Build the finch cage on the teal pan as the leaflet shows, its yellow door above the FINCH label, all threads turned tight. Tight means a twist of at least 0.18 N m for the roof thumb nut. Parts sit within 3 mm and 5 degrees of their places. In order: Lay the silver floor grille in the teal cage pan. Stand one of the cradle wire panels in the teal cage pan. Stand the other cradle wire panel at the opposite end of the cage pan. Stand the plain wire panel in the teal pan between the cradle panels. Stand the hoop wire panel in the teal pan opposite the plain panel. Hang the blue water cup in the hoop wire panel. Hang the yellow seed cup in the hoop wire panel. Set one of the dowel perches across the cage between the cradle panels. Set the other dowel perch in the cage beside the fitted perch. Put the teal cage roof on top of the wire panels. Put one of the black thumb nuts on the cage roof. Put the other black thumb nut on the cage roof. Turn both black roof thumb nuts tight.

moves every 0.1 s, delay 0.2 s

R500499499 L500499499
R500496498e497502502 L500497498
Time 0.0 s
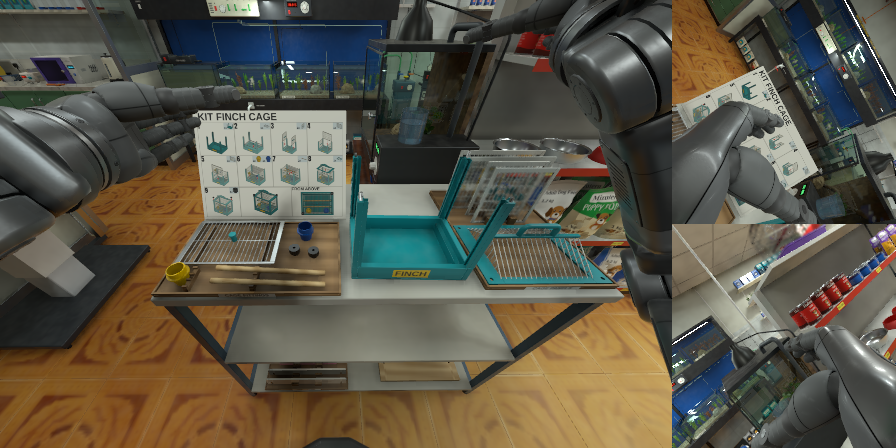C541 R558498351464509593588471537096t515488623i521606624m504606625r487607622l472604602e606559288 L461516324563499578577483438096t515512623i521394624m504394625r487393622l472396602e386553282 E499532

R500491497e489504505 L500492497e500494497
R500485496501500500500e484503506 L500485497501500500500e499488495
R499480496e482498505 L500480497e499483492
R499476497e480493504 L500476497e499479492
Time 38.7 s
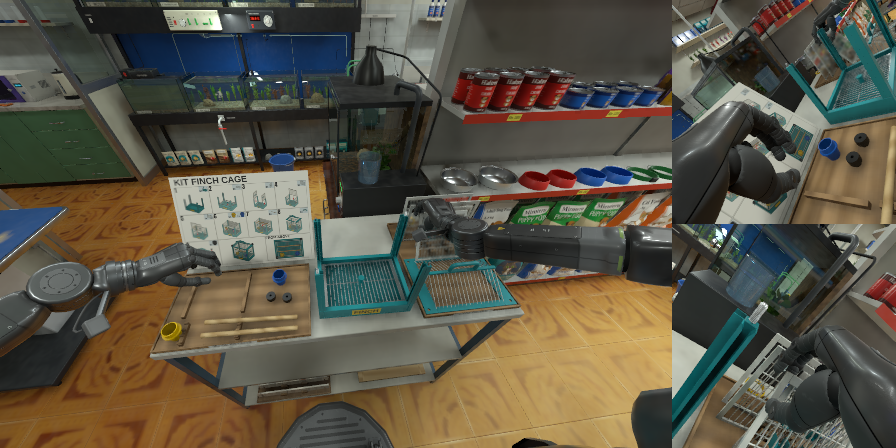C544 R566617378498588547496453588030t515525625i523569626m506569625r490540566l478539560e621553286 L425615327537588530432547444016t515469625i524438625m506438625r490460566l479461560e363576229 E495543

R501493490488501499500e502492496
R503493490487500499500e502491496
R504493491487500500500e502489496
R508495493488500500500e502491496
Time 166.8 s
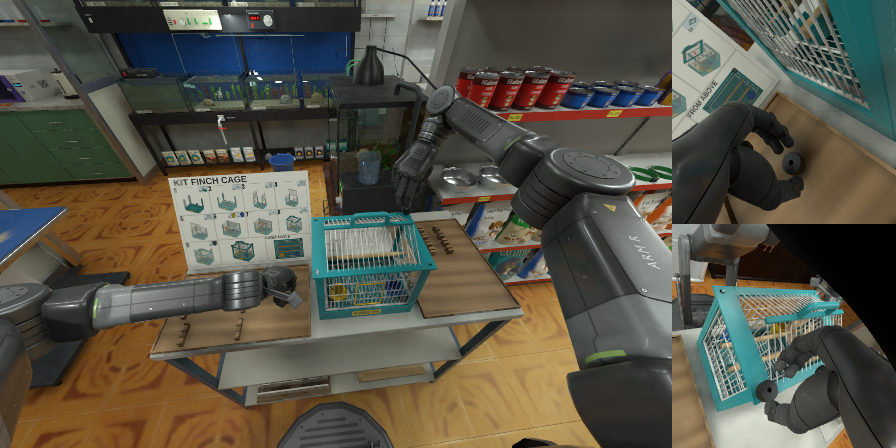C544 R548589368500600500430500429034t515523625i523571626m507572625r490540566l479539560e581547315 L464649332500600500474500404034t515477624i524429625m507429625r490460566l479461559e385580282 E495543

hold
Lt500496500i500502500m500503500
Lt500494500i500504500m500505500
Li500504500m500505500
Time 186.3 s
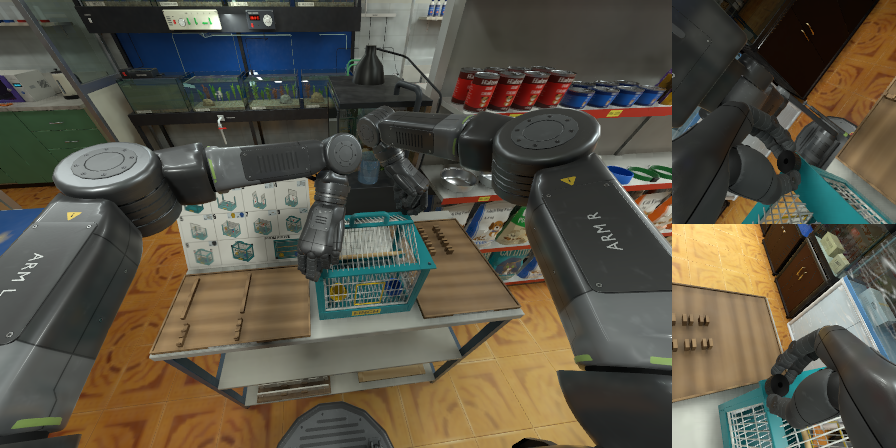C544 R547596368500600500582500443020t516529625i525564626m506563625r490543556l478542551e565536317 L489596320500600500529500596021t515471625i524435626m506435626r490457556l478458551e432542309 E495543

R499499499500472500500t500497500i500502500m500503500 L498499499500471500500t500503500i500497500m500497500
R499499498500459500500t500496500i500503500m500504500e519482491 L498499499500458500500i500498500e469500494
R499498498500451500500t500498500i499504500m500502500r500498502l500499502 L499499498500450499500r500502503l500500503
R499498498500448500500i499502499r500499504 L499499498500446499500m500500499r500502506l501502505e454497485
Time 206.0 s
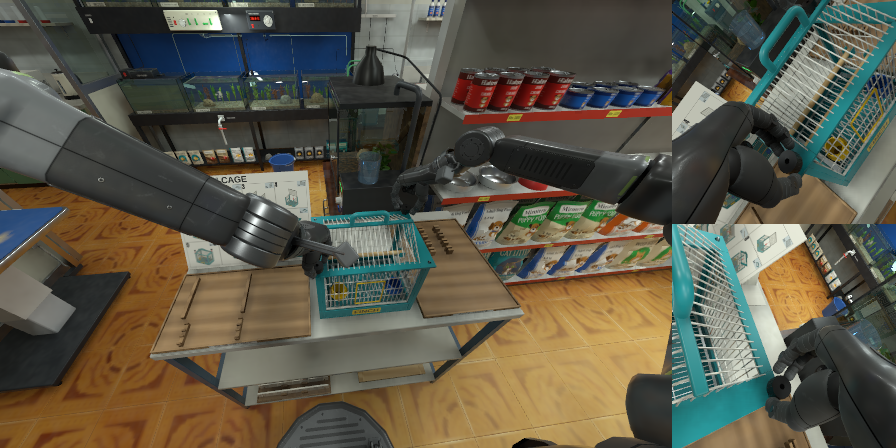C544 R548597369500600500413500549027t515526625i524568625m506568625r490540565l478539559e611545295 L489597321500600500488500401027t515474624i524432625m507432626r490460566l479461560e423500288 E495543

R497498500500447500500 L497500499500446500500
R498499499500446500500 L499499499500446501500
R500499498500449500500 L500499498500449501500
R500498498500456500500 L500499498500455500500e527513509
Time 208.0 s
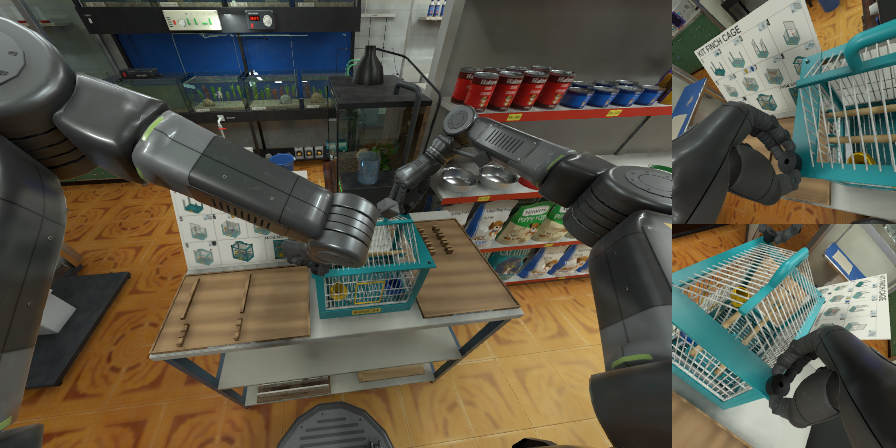C544 R548597369501600500400501497018t513530625i524563625m506563625r490540561l479539556e604548302 L489597320500600500541500409018t516470624i524436625m506438625r490460560l479461555e426514299 E495543

R497499498501546501500t504513497r500501497l500501498 L498499499500546500500
R498499498501542501500 L498499499500542500500
R498499498501539500500e504479490 L498499499500540500500t499489497r499499499l500499499e466511487
R498499499501537500500t505513497r500501499l500501498 L499499499500538500500e477500486
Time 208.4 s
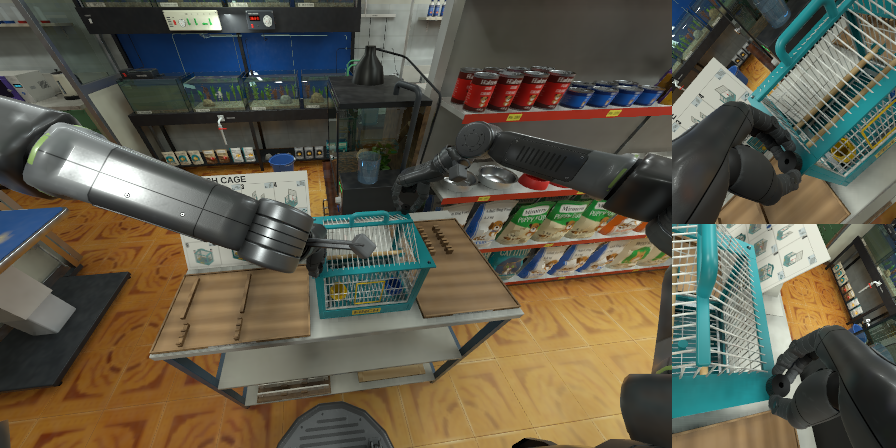C544 R548596369500600500422500562018t513530624i524563625m506563625r490541558l479540553e613541293 L489597320499600500471500404018t516470624i523436626m506438625r491459557l479460553e406519294 E495543

R498499499501535500500e495487501 L499499499500535500500
R498499499500532499500e495499505 L498499499500532499500r500499499l500499499
R498499499500531499500r499501499e494508509 L498499500500531499500t499491498i500505499m500504499
R498499500501531499500 L499499500500532500500r500498499e488520502
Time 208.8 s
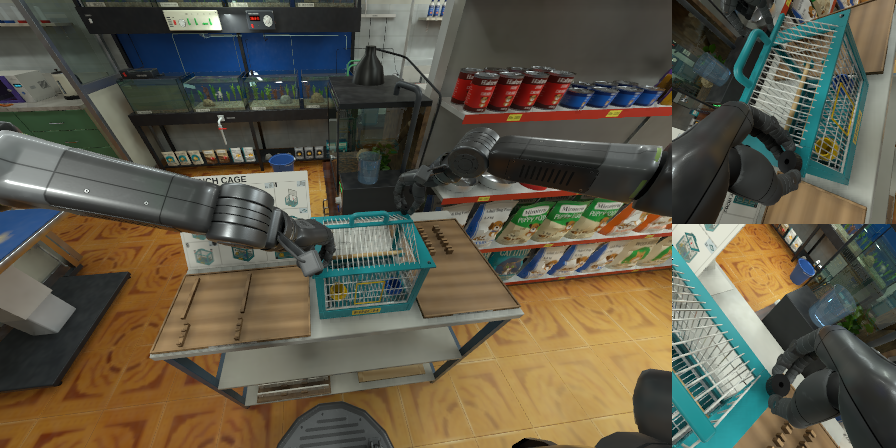C544 R547597369499600500468500595018t514531625i524564625m506563625r490542557l478541551e612536292 L489597320500600500423499436018t515470624i523436626m506438625r490458557l478459552e398520289 E495543

R498499500501532499500e487501513 L499499500500532500500i499505498e486539509
R498498500500533499500 L499499500500533499500t499489497m500504498e487552512
R498499500500534499500 L499499500500536500500e496556515
R499499500500541499500 L499499500501543500500e507558518
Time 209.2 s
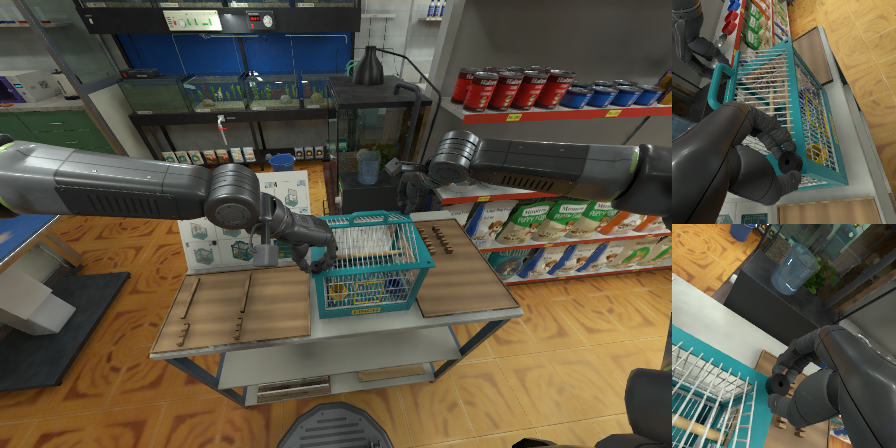C544 R547597369499600500508500600018t515531625i524564625m506563625r490542556l478541551e607537298 L489597321500600500404500471018t515471624i524437625m506438626r490457556l478458551e393534292 E495543

R499499500500549499500 L499499499500550500500
R499499500500553499500e455491526 L500499499500554500500
R499498500500555499500 L501499499500556500500
R500498500500556498500e452499522 L501499499500557500500
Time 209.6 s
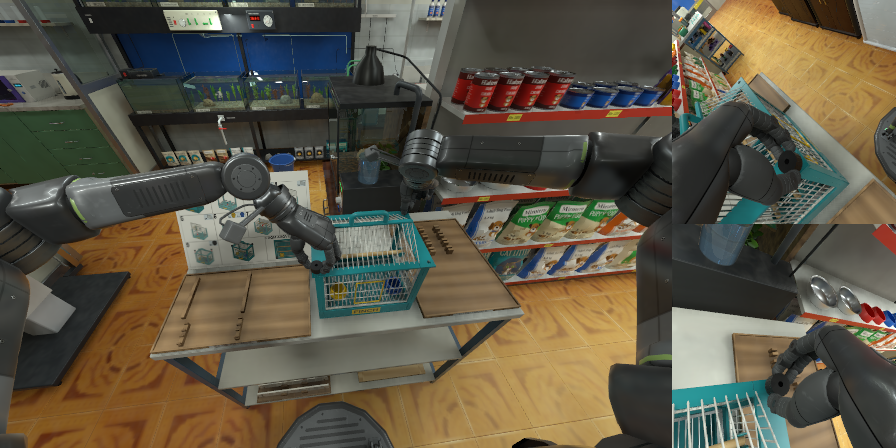C544 R547597369499600499564501576018t515531625i524564625m506563625r490542556l478541551e594534307 L489597321500600500406500534018t515470624i523436625m506437625r490457556l478458551e401551300 E495543

R500499499500556498500e452499518 L501499499500557500500e549499521
R500499499500556498500e452497514 L501499498501558501500
R501498499500554499500t502513496i499493498r500501500e456500511 L501499498501556501500e548487514
R501498499500549499500 L501499498501550501500e541478508
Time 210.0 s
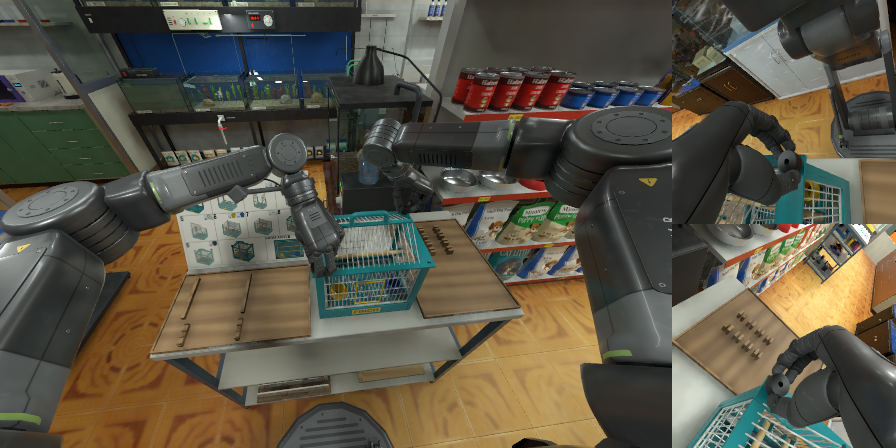C544 R547597369499600500600501496018t515530625i524564625m506563625r490542556l478541551e575533314 L489597321501600500471501596018t515470624i523436625m506437625r490457556l478458551e420553308 E495543

R501498499500541499500 L501499498501542501500e534472504
R500498499500524500500 L500498498501526501500
R500498499500509500500
hold
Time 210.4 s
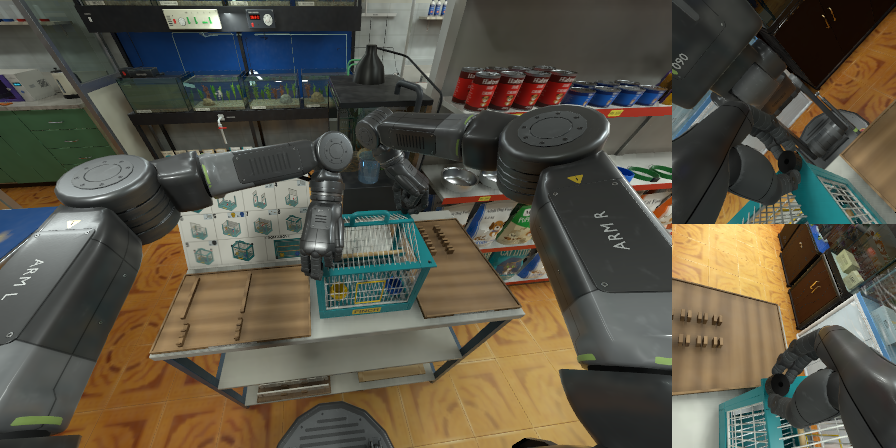C544 R547597369500600500582500443018t514531624i524564625m506563625r490543556l478541551e564537317 L490597320501600500528500596018t515470624i523436625m506437625r490457556l478458551e432544309 E495543

R499498498 L499499499500500501500
Le504496500
hold
hold
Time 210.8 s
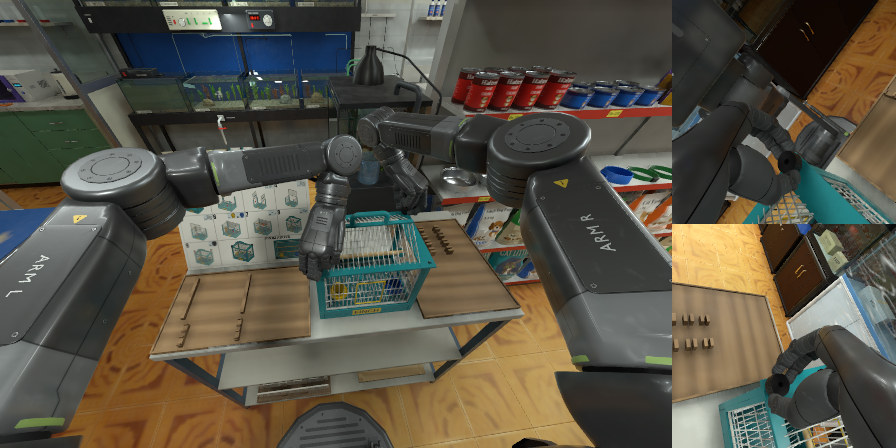C544 R547597369500600500581500442018t514531624i524564625m506563625r490543556l478541551e564537317 L490597321500600499530501595018t515470624i523436625m506437625r490457556l478458551e433544310 E495543

R500498498500498500500t502510498i499495499m500497499 L499499498501499500500t499492498i500504499m500504499
Rt501503500i500498500m500499500 L499499498501498500500t500497500i500501500m500501500
R499498499500498500500t500499500i500501500m500501500 L499499498500498500500t500501500i500499500m500499500
R499498499500497500500t500499500i500501500m500501500 L499499499500497500500t500501500i500498500m500499500
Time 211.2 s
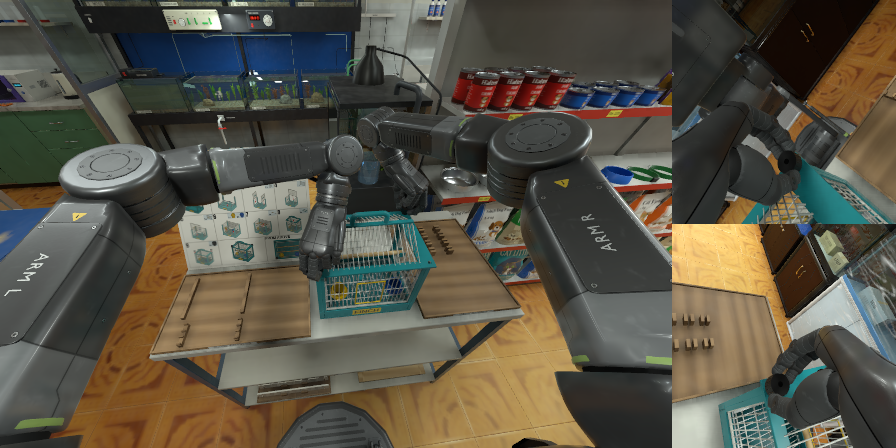C544 R547597369500600500582500443019t515530625i524564626m506563625r490543556l478541551e564537317 L490597321500600500528500596019t514470624i524436625m506437626r490457556l478458551e433543309 E495543

R499499499500486500500t500498500i500502500m500502500 L499499499500486500500t500501500i500498500m500498500
R500499498500472500500t500498500i500502500m500503500 L499499499500471500500t500502500i500497500m500497500
R500499498500459500500t500497500i500503500e521482491 L498499499500458499500i500498500e468501494
R499498498501451500500i500501500r500499502l500499502 L498499499500450499500i499500500
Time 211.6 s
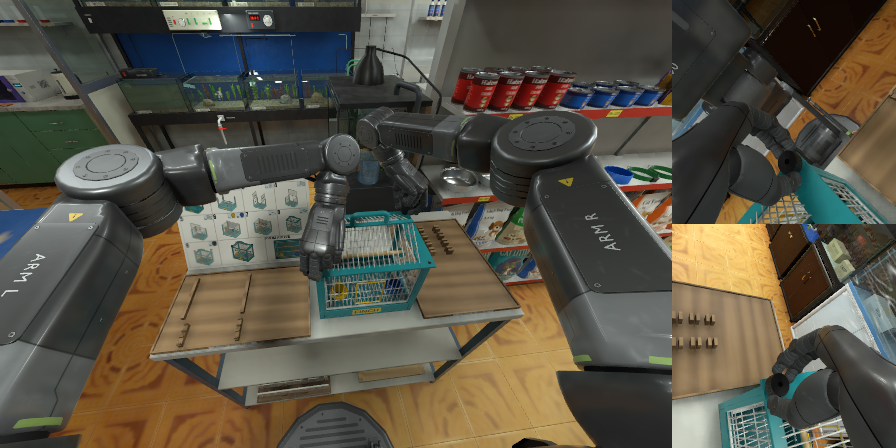C544 R547597369500600500590500456022t514528625i524566626m506565625r490543556l478541551e567534316 L489597321500600500514500599022t514472625i524434625m506435626r490457556l478458551e429544309 E495543

R499498498500448500500r500498506l501498505 L498498498500446500500i500501500m500498500r500501502l500501501e456495486
R499498498500448500500i499500500r500499504l500499504 L499498498500446500500i500500501
R500499499500447500500r500497504e538491482 L499499499501446499500i500499500r500502506l501502505e456490479
R500500499500447500500m501500500r500498504l500500502 L499499499501445499500i500499500r500501504l501501504
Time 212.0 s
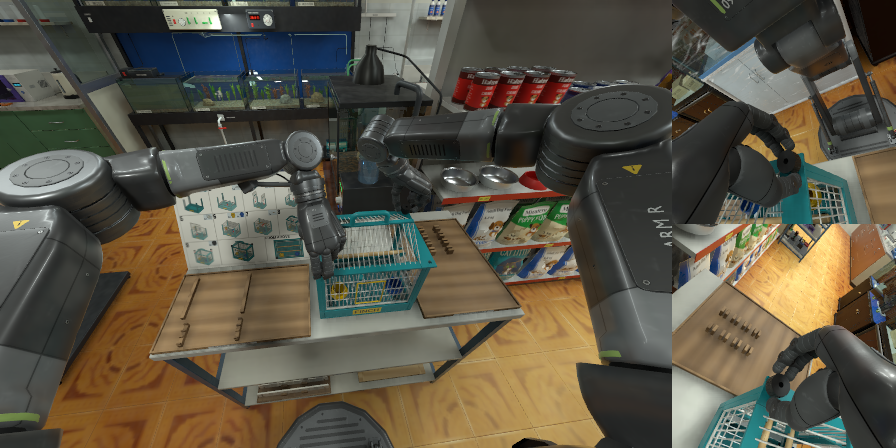C544 R547597369500600500594500534027t514526625i524568626m506567625r490541561l478540555e581527310 L489597321499600500437499578026t514474625i524433625m506432626r490458557l478459552e412542304 E495543

R500499498500448500500e542500478 L500498499500446499500e467477475
R500499498500450501500 L500499499500448499500r500502503l500500502
R501500498500456501500t500499500r500501501l501500502 L500499499500455499500r500502504e490461479
R502500499500463500500r500501501 L501499498500462499500l500500502
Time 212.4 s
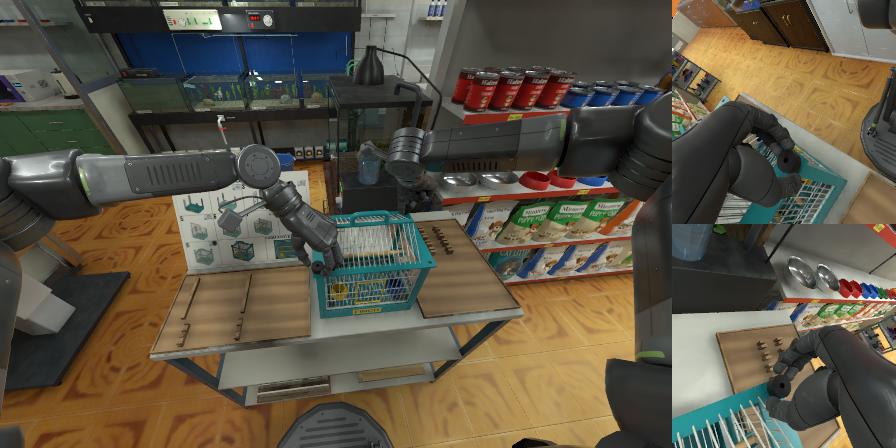C544 R547597369500600500544500590026t515526625i523568626m507567625r490539564l478540557e598527301 L489597321499600500401499510027t514474625i523432625m506432626r490459562l478460556e398533294 E495543

R501499500500467500500r500501501 L501498499500466500500r500500502l500500502
R500499500500473500500l500500501e515506489 L501499499500472500500r500499501e527447485
R500499500500481500500 L500499499500480500500r500499501
R500499499500486500500 L499499499500485500500l501500501e533459486
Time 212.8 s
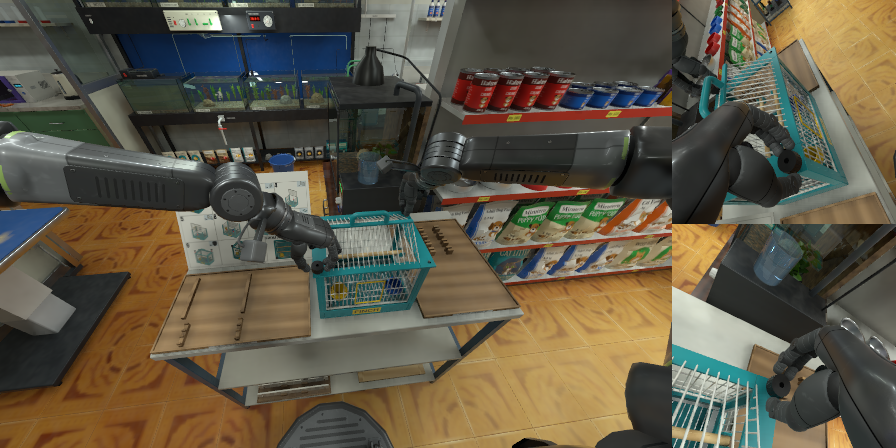C544 R547597369500600500501500600027t515526625i523568626m507567625r490540566l479540558e608531295 L489597321500600500406500466027t514474625i523432625m506432625r490461565l478460558e402513287 E495543

R499499499500488501500 L499499499500486500500
R500499499500488501500 L499499498500487500500e540465485
R500498499500488500500 L499499497500487500500l500501501
R499499498500488500500 L499499498500487500500
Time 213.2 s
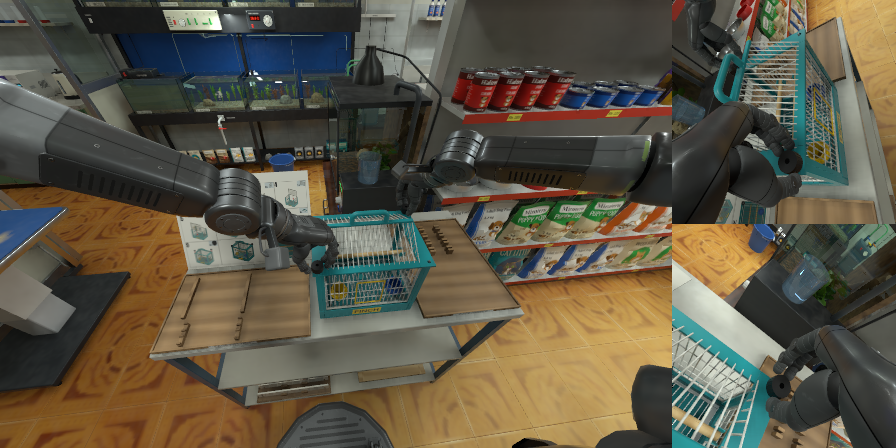C544 R548597369500600500479500598027t515526625i523568626m507567625r490540566l478540559e611532293 L489597321500600500416500445027t514474625i523432625m506432625r490460566l479460559e418496281 E495543

R498499499500488500500 L499499500500487500500
R498499499500485500500 L498499500500484500500
R498499499500476500500 L499499499500476500500
R500499499500468500500 L500499499500468500500e506506510
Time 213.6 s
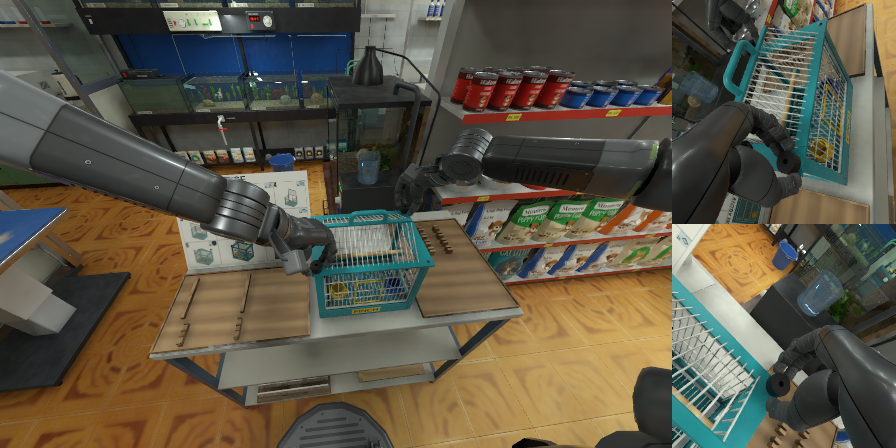C544 R547597369500600500462500592027t515526625i523568626m507567625r490540566l478540559e612534292 L489597321500600500428499431027t514474625i523432625m506432625r490460566l479461560e415498282 E495543

R501499499500464500500e502527506 L501498499501462499500
R501498499500461500500 L502498499501460500500e527499511
R501500498500458500500 L501499499500458500500e523511518
R499498499500455500500 L499500499500454500500e520525528
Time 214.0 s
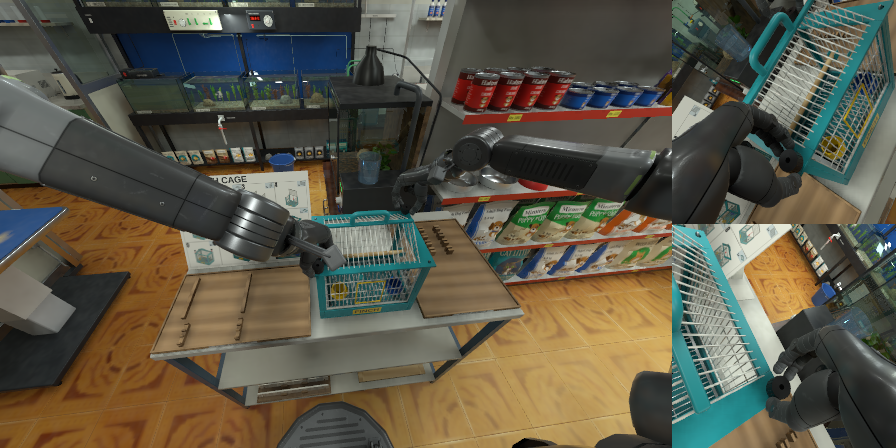C544 R548597370500600500425500566027t515526625i523568626m507567625r490540566l478540559e613544294 L489597321500600500468500405027t514474625i524432625m506432625r490460566l479461560e421500286 E495543

R497499500500450500500 L497500499500450500500e527525528
R497498500500446500500 L497499499500446500500
R499499499500446500500 L499499499500445500500
R500499498500450500500 L500499498500449501500e540506507
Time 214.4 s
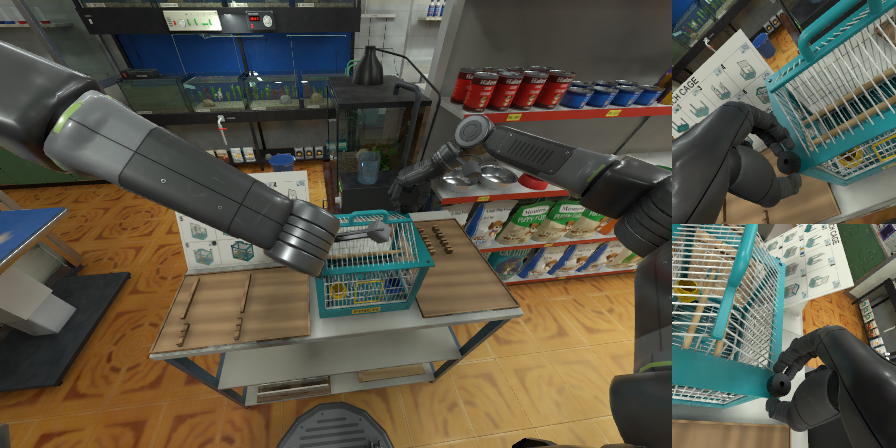C544 R547597370500600500400500504027t515526625i524568626m507567625r490540566l478540559e601549304 L489597321501600500535500406027t514474625i524432625m506432625r490460566l479461560e432508296 E495543

R499498498500456500500 L500499498500456501500e526514510
R499498498501467499500 L499499499500466500500e510523514
R499498499501478499500t500501500i500498500 L498500499500478500500t501499500i500501500m500501500e501524514
R499498499500487499500t500506500i500494500m500495500 L498500499500487500500t501494500i500505500m500505500
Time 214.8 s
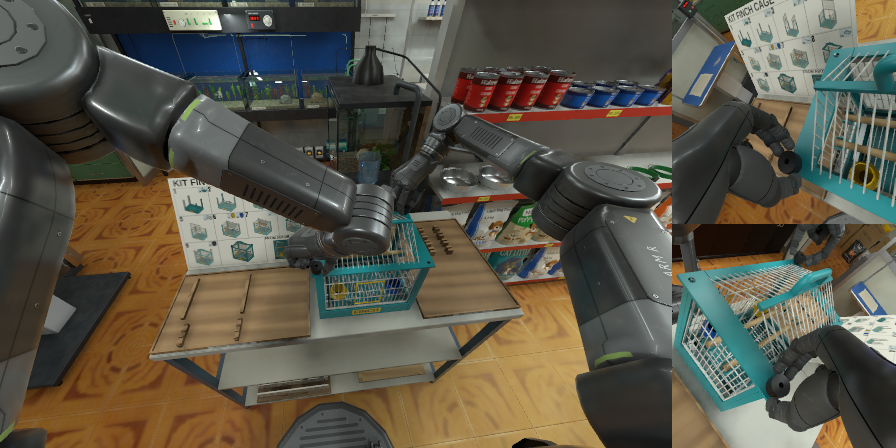C544 R547597369499600500422499437027t515526625i523568626m507567625r490540566l478540559e582550314 L489597321500600500589500455027t514474625i524432625m506432625r490460566l479461560e443514300 E495543

R500499499500493499500 L500499499500494500500
Rt500503500i500494500m500495500 L500499499500497500500t500497500i500505500m500506500
R500499498i500497499m500499500 Lt500500499i500501500m500503500
Rt501513496i499493497m499495497r500500499 Lt501488496i499506498m500506497r500500499l500499499
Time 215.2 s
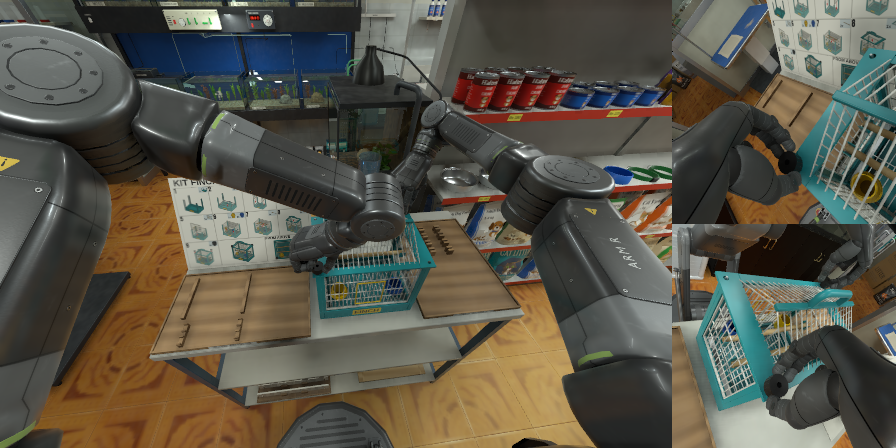C544 R548597370499600500431499427020t515529625i524564626m507564626r490540566l478540559e578550316 L490597321500600500594500467020t515471625i524435626m506436626r490460566l479461560e444517302 E495543

Rt503524492i498489496m499490496r500500497l501500498 Lt503477492i498511496m500510495r500500497l501500497
R500499498500509499500t503530488i498485495m499487494 L500499499500510500500t504470489i498514495m499513494
R499499498500523499500r500500497l501500497 L499499498500524500500r500500497l501500497
R499499498500536500500r500500497e543498482 L499499498500538499500t503472489r500500497l501500497
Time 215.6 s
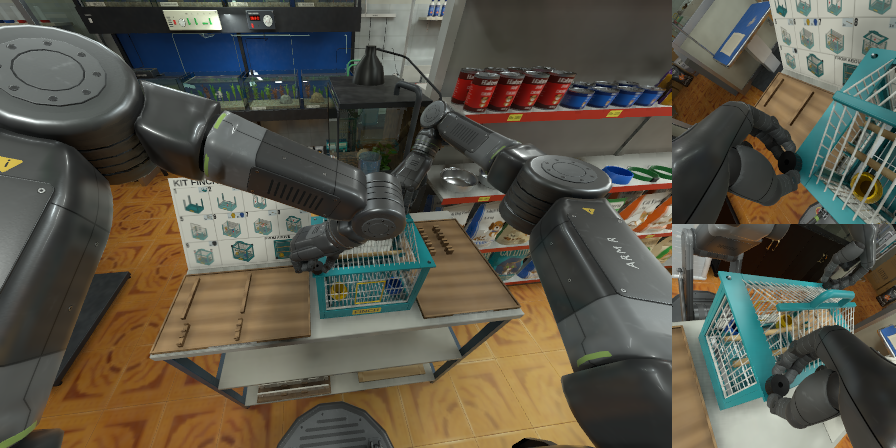C544 R548597369500600500428500431017t515531624i524563625m506563625r490540563l479540557e579550315 L490597321499600500593500462017t515469624i524437625m506438625r490460564l479461558e443517302 E495543

R499499498501545500500t505527489l500500498 L499499499500547499500
R499499498501549500500m500487494r500500497l500500498 L499499499500551500500i498514495r500500497l500500498
R499499498501550500500 L498499499500553500500r500500497l500500498
R499499498500549500500t507527489r500501497l500501498e538491470 L498499499500552500500e452501489
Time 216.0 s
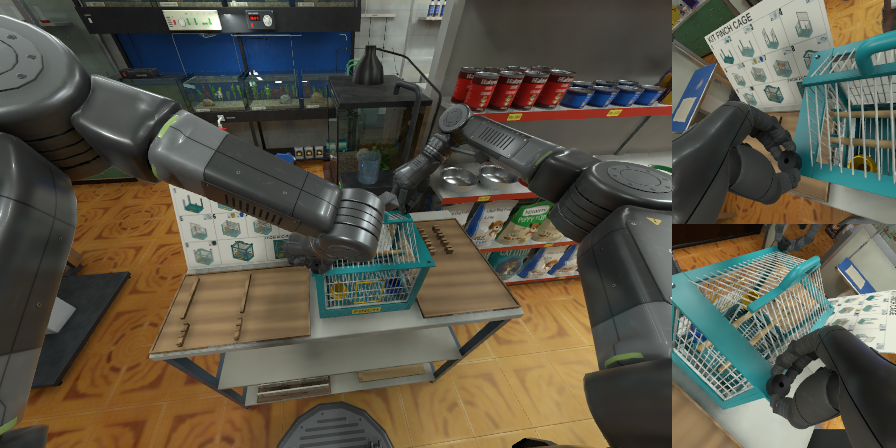C544 R548597370501600500400501493016t512532624i525562625m506563625r490540560l479540554e599549306 L490597321500600500544500410016t516468624i524437625m505438625r490460560l479461554e431515300 E495543

R499499498500549500500 L498499499500551499500r500499498l500499498
R498499498501547500500t508527489r500501498l500501498e522480476 L499499499500548499500
R498499498501542500500 L499499499500544500500
R498499498501540500500 L499499499501542500500t502473489r499499499l500499499e465510486
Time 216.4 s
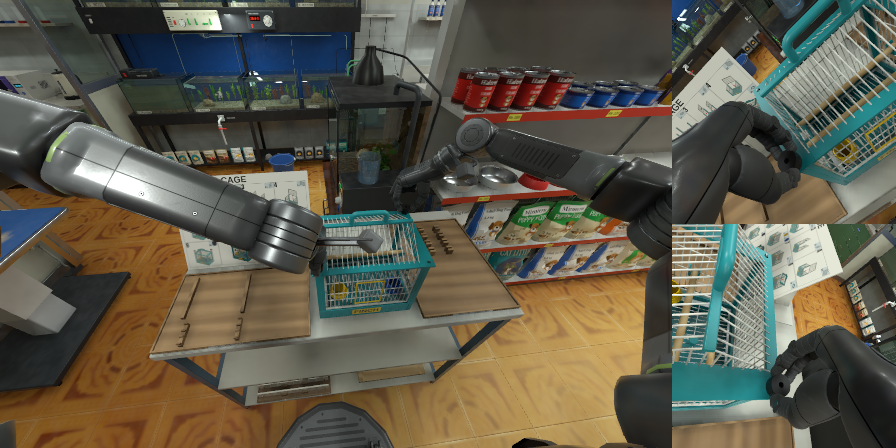C544 R548597369500600500419500558016t512531624i525561625m506563625r490541558l478541552e612544295 L489597321500600499473499404015t516468624i525438625m505438625r491459558l479460552e411518295 E495543

R498499499501537500500t509528489i496486495r500501499l500501499 L499499499500538499500e475502485
R498499499501535500500 L499499499500536500500
R498499499500534499500e494492504 L499499499500536500500r500499499l500499499
R498499499500533499500r499501499 L499499500500534499500
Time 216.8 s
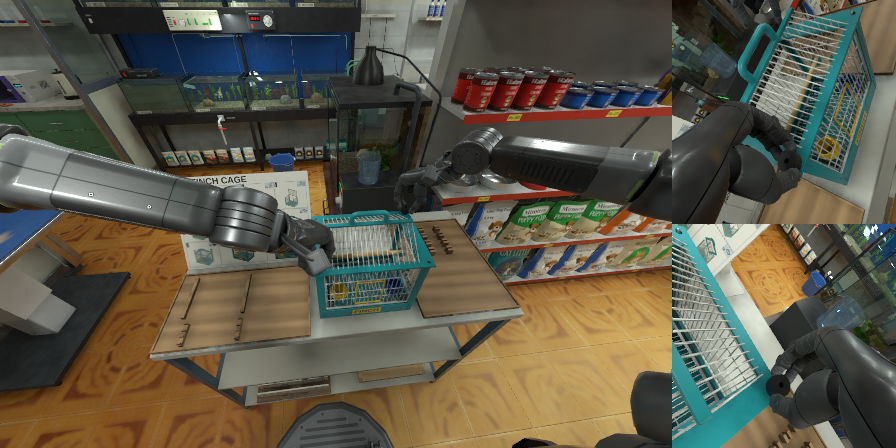C544 R548597369499600500454499589016t513531624i524562625m506563625r490542557l478542551e613537292 L489597321499600500431499428015t516468624i525438625m505438625r490459557l478459551e400520290 E495543

R499499499500532499500 L499499500500533499500e487525503
R499499499500531499500 L500498500501532500500e486543509
R498499499500533499500 L500499500501536500500e489557513
R498499500500537499500 L500499500500540500500e498563516
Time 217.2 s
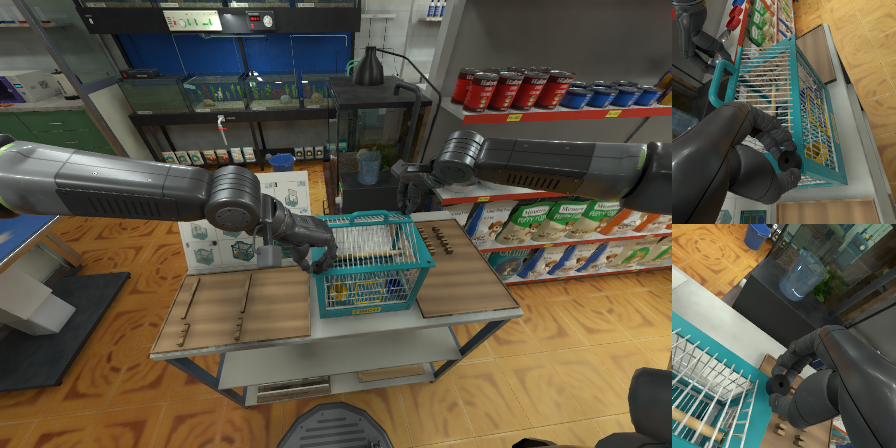C544 R548597369499600500504500600016t514531624i524562625m506563625r490543556l478542551e609534295 L489597321500600500403500474015t516468624i525438625m505438625r490458556l478458551e394530291 E495543

R498498499500541499500 L499499499500543500500t500473489i497514495r500499499e511553518
R499498500500542499500 L499499499500544500500
R499498499500540498500t510528489e466495521 L500499499500543500500
R499498499500536498500 L500499498500538500500
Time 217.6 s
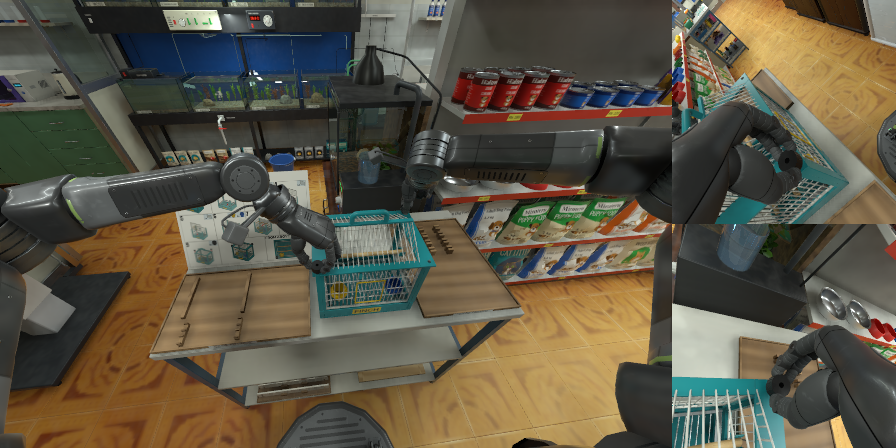C544 R547596369499600500558501582016t512531624i524562625m506563625r490543556l478542551e599531302 L489596321500600500406500534015t517468624i524437625m505438625r490457556l478458551e397550297 E495543

R499498500500532499500 L500499498500533500500t498474490
R499498499500526499500e475499512 L500499498500528501500
R500498499500520499500t514528489m499486494 L500499497500522501500
R500498499500511499500 L500499498500512500500t495474490
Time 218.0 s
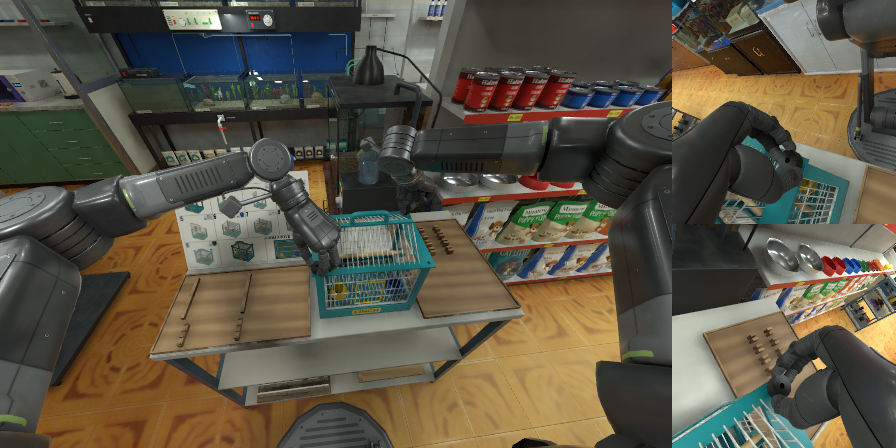C544 R547597369500600500586500551015t509532624i524561625m507564625r490543556l478542551e588531308 L489597321500600500430500571015t519468624i524437625m504439625r490457556l478458551e407554303 E495543

R500498499500505500500t516528489
Lt493473489m501510495
Rt517528489
R499498499500502500500 L499498498500502500500
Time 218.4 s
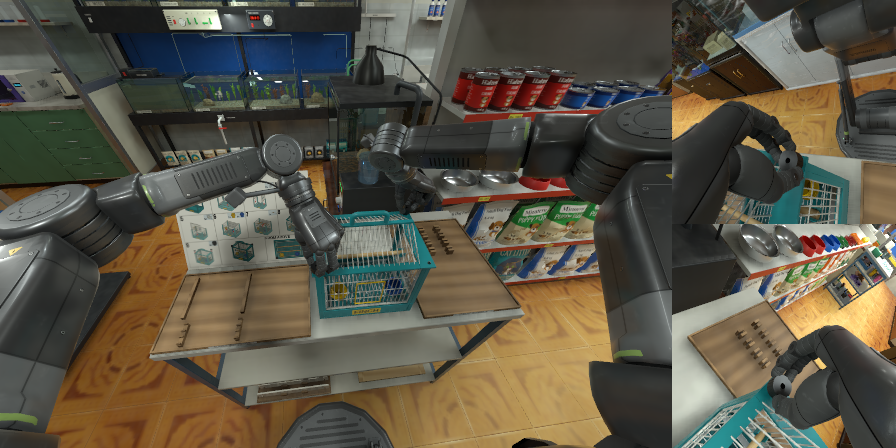C544 R547597369500600500589500545015t510532624i524561625m506563625r490543556l478542551e585531309 L490597321500600500435500576015t519468624i524437625m504440625r490457556l478458551e410554304 E495543

R499498499500506500500t518529488 L499498498500507500500
R499498498500511500500 L499499498500512500500t492473489
R500498498500516500500 L499499498500517500500
R500498498500518500500 L499498498500520500500e518497507
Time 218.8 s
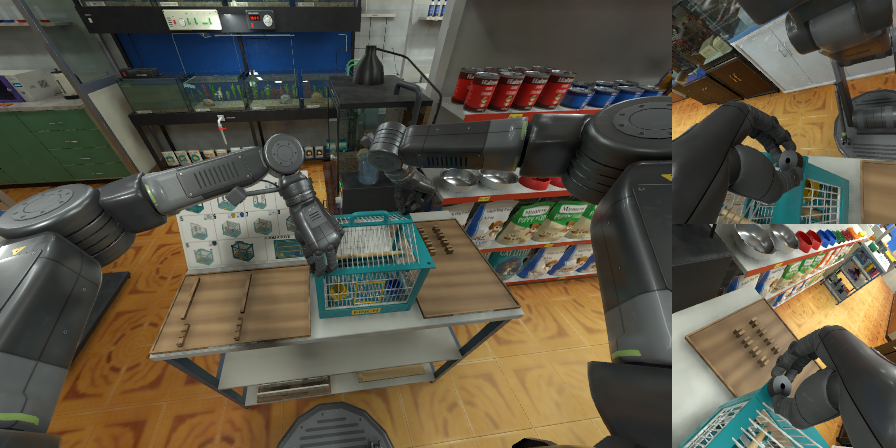C544 R547597369500600500592500539015t511532624i524561625m506564625r490543556l478542551e584531310 L489597321500600500441500581015t519468624i524437625m505439625r490457556l478458551e412555305 E495543

R500498499500517500500 L499498498500519501500t490473489
R499498499500513499500 L499498498500514501500
L500498497500508500500
R499498499500503500500
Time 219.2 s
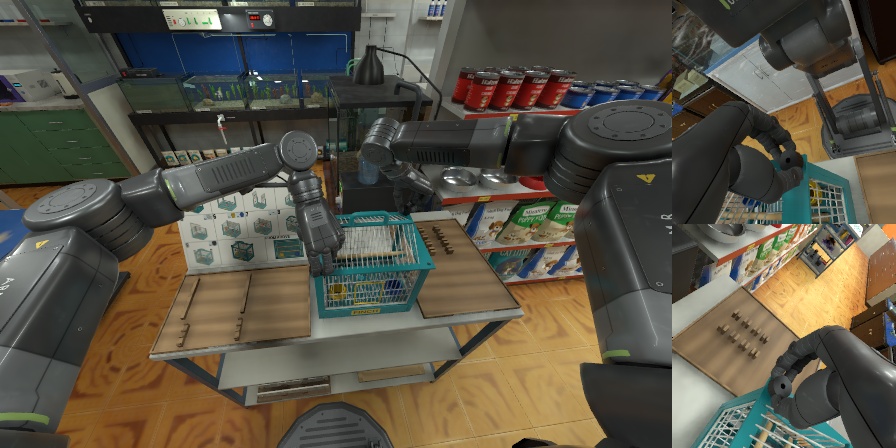C544 R547597368500600500599500517015t511532624i524560625m506564625r490543556l478542551e579532312 L489597321500600500463500593015t519468624i524437625m505440625r490457556l478458551e418554307 E495543

Lt488473489m502510495
R500498499t518529488i497486495m499484493
hold
Lt488473488m501509495
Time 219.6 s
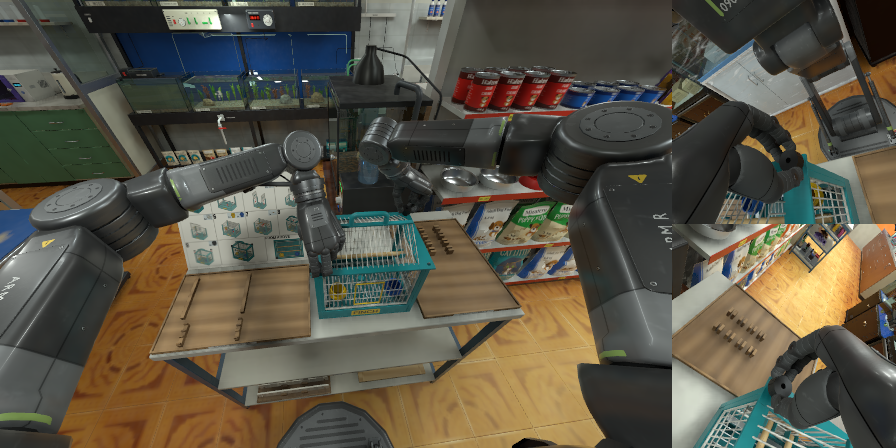C544 R547597368500600500599500516015t511531624i524560625m506564625r490543556l478542551e579533312 L489597321500600500464500593016t519469625i524437625m506440625r490457556l478458551e418554307 E495543

Rt513520494i498491497m500490496 Lt495483494i498510497m500506497
Rt503505499i499498499m500497499 Lt498496499i499502499m500501499
Rt500499500i500501500m500501500 Lt500501500i500499500m500499500
Rt501499500i500502500m500501500 Lt499501500i500499500m500498500
Rt502499500i500503500m500502500 Lt499502500i500498500m500498500
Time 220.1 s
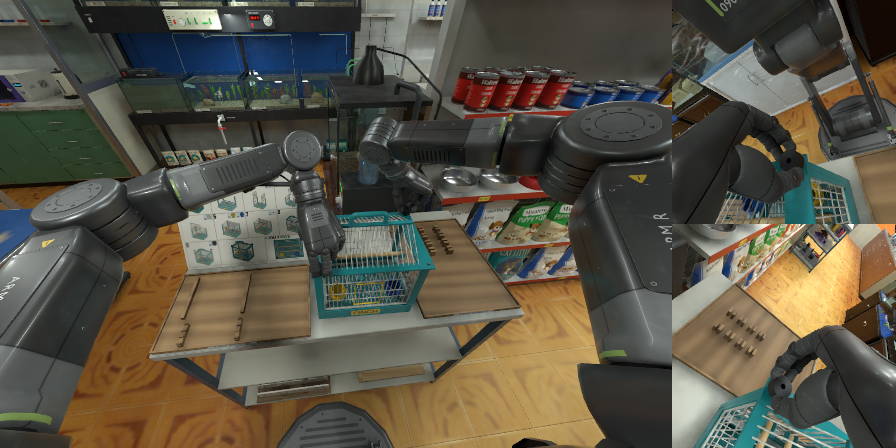C544 R547597369500600500599500516017t509530624i524560625m506564625r490543556l478542551e579533312 L489597321500600500464500593017t520470625i524436625m506439625r490457556l478458551e418554307 E495543

Rt502498500i500503500m500502500 Lt499502500i500498500m500498500
Rt503494500i500507500m500506500r500499502l500499501 Lt498506500i500494500m500494500r500501502l500501501
Rt504494500m500505500r501497503l501498505 Lt496505500i500496500r500502506l501502505
Rt503497500i499505500m500502500r500498506l500499503 Lt496503500i500498500r500501504l500501504
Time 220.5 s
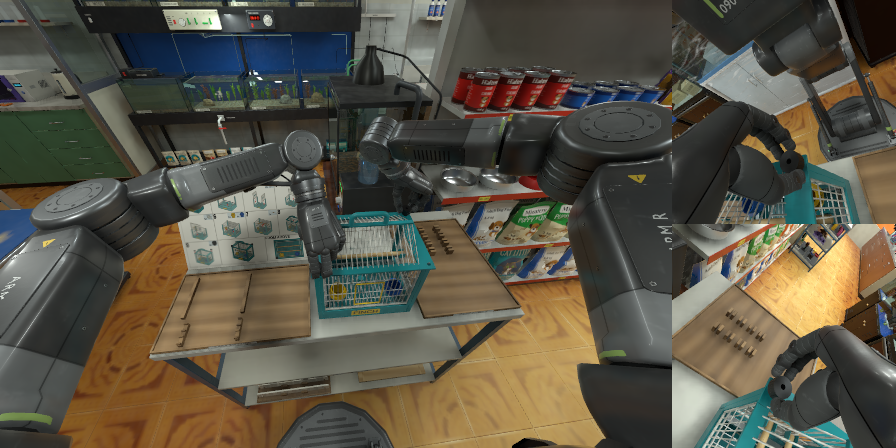C544 R547597369500600500599500515025t511527624i524565625m506568625r490542556l478542551e579533313 L489597321500600500465500593025t519473625i524433625m506435625r490457556l478458551e418554307 E495543

Rt502500500m500499500r500499504l501499505 Lm501498500r500503504l501502504
R499496499t501497500i500504500m500502500r500500503l501499504 L499497499t499502500i500498500m501496500r500501505l500501504
R499488498t501491500i500509500m500508500r500500502 L499489499t499508500i500492500m500491500l501501504
R501480498501499500500t501486500i500514500m500514500r500500502l500499502 L498480499t499513500i500486500m500487500
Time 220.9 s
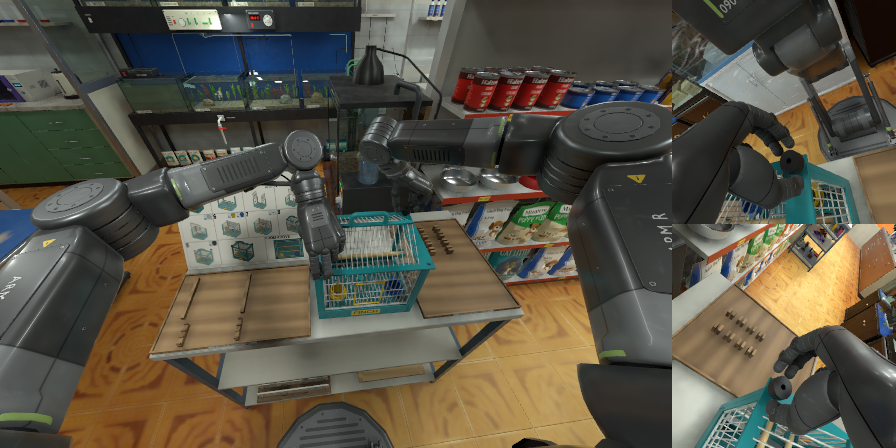C544 R547597369500600500599500515031t514523624i524570625m506570625r490540561l478540556e579533313 L489597321500600500465500594031t516477625i524431625m506431625r490460561l478461555e418554307 E495543

R504474497501497499500r500500502e504486494 L495474499500497500500t500512500m500488500r500500502
R509474496501493498500r500500502l500500501e509484491 L489474500499493499500m500493500l500500501
R516478494501488497500r500500502e519486487 L481479501498488498500
R521484493502485497500e526490485 L476485502497485497500
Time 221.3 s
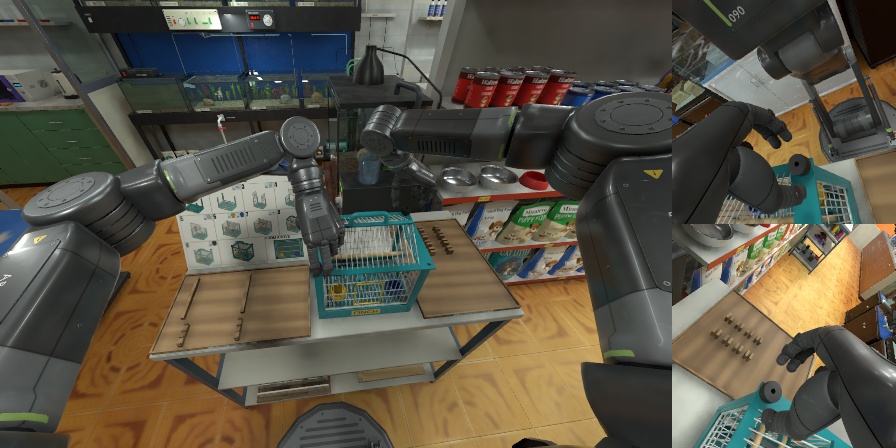C544 R549588368501600501598499518058t515511624i524583625m506583625r490540564l478539559e581527310 L488588321500600499462501592057t515489625i524417625m506417625r490460565l479461559e416550306 E495543

R523488493502484497500 L474488502497483497500
R523489493502483496500 L473489502497483497500
R523489492502483496500 L473490502496483497500e470499483
R523488492502483496500 L474489502496483497500
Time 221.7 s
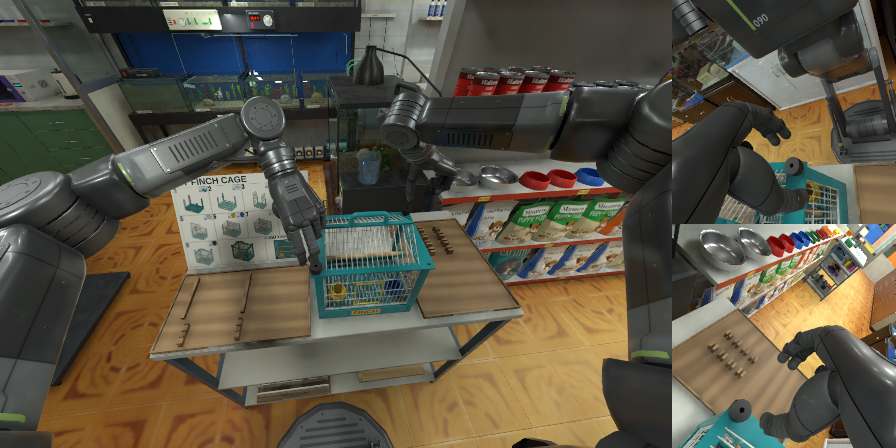C544 R559582366506600504590493542060t515509624i524584625m506584625r490540566l478539559e593524303 L477582322506600496440507580060t515491625i524416625m506416625r490460566l479461560e403550301 E495543

R524489492502483496500 L474489502497483497500
R523490492502483496500 L474490502497484497500
R521490492502485497500 L476490502497485498500
R518491493502487497500 L479491502497486498500
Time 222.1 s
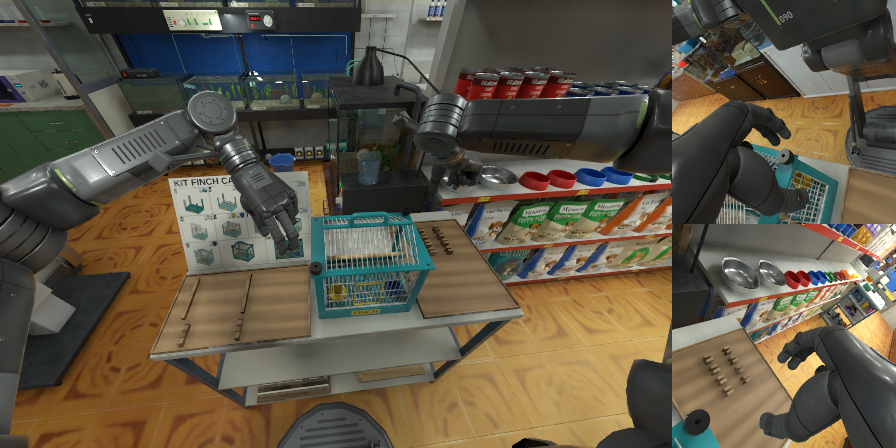C544 R568578364509599509578487561060t515509624i524584625m506584625r490540566l478539559e606524293 L468578324511599493425513564060t515491625i524416625m506416625r490460566l479461560e391550293 E495543

R514493495501490498500 L485493501498490498500
R509495497501494498500 L490496500499494499500
R504497499501497499500 L495498500
L498499499500499500500
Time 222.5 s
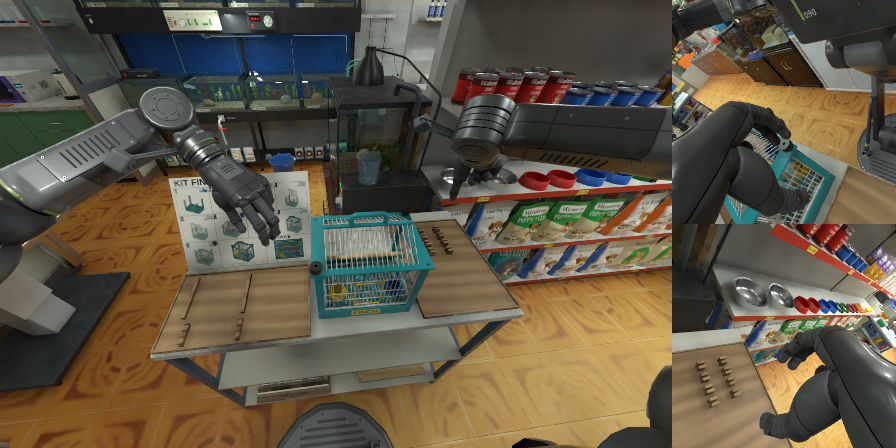C544 R575575362511598513566483574060t515509624i524584625m506584625r490540566l478539559e614526286 L460575325515598491415517549060t515491625i524416625m506416625r490460566l479461560e385550288 E495543

hold
R499499498
hold
hold
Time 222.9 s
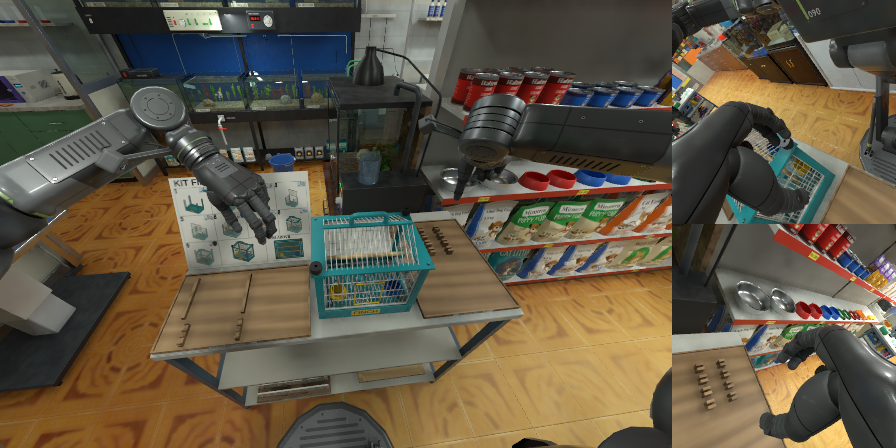C544 R576575362512598513565482574060t515509624i524584625m506584625r490540566l478539559e615526285 L459575325515598491414518548060t515491625i524416625m506416625r490460566l479461560e385550287 E495543

hold
hold
hold
hold
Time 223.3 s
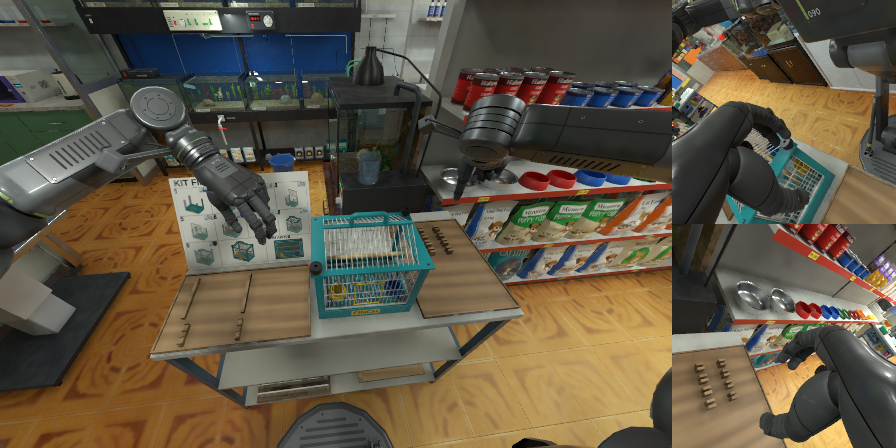C544 R576575362512598514565482574060t515509624i524584625m506584625r490540566l478539559e615526285 L459575325515598491414518548060t515491625i524416625m506416625r490460566l479461560e385550287 E495543

hold
hold
hold
hold
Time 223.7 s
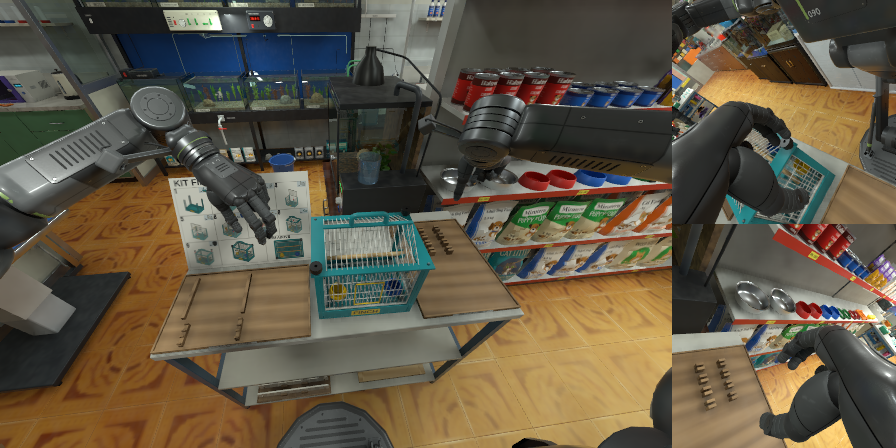C544 R576575362512598513565482574060t515509624i524584625m506584625r490540566l478539559e615526285 L459575325515598491414518548060t515491625i524416625m506416625r490460566l479461560e385550287 E495543

done
